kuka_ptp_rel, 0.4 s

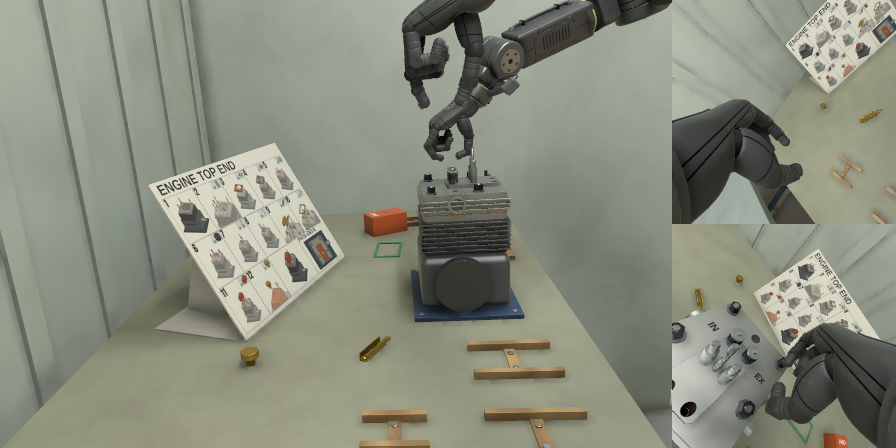R joints 79 51 -99 94 68 -37 21, 575 -195 980, 0 0 -100, 85 53 0, 12, tips 14 22 91, 15 57 91, 6 37 62, -8 34 56, -18 33 50. L joints 88 78 -84 133 61 -73 59, 453 269 1136, 0 0 -100, -100 0 0, 14, tips 12 -21 104, 13 -59 106, 5 -37 62, -8 -33 55, -18 -33 50. Torso joints 834. Base. Camera 288 856 1184, 43 -86 -27, -90 -43 -8

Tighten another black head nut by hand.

R: PTP_REL {A1 -0.47, A2 3.01, A3 0.08, A4 2.61, A5 3.65, A6 0.88, A7 -6.72}
R: GRIP(11.9)
L: PTP_REL {A1 -0.04, A2 -0.11, A3 -0.03, A4 -0.22, A5 0.00, A6 0.07, A7 -0.09}
L: GRIP(14.4)
